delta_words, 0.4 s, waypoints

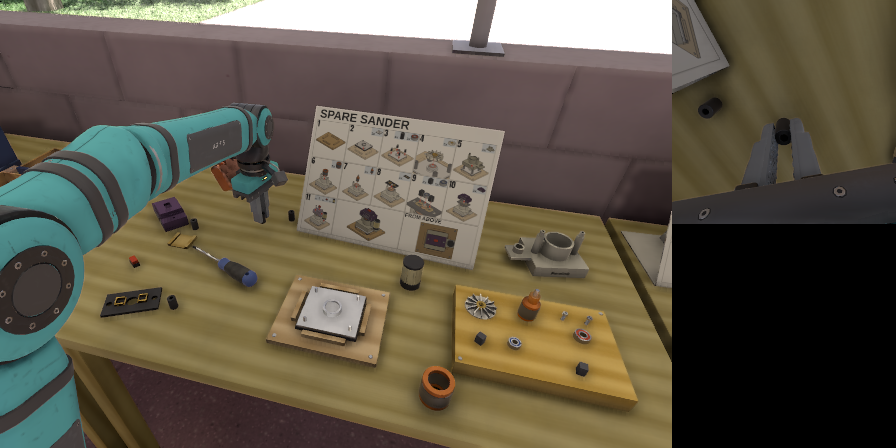R -171 541 751, 1 100 0, -49 1 -87, 14. Camera 1434, 1 60 80, 100 -1 0

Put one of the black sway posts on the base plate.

R right 93 up 33 near 144 tipaway 0 close 14
